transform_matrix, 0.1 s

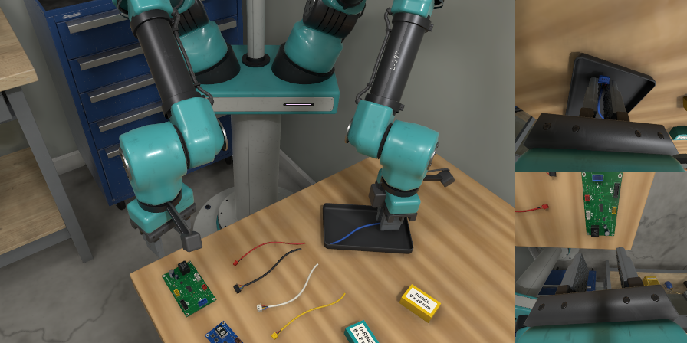R 739 -151 915, 0 0 -100, 72 -70 0, 46. L 639 265 843, -1 0 -100, 100 7 -1, 13. Camera 1224 0 1528, -73 0 -69, 0 100 0
right matrix: 0.696 0.718 -0.002 0.739 0.718 -0.696 -0.003 -0.151 -0.004 0.001 -1.000 0.915; gripper: 0.046
left matrix: -0.071 0.997 -0.007 0.639 0.997 0.071 0.002 0.265 0.003 -0.007 -1.000 0.843; gripper: 0.013

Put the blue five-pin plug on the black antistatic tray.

right matrix: 0.696 0.718 -0.005 0.735 0.718 -0.696 -0.004 -0.155 -0.006 -0.001 -1.000 0.926
left matrix: -0.071 0.997 -0.005 0.639 0.997 0.071 0.002 0.265 0.003 -0.005 -1.000 0.837; gripper: 0.000
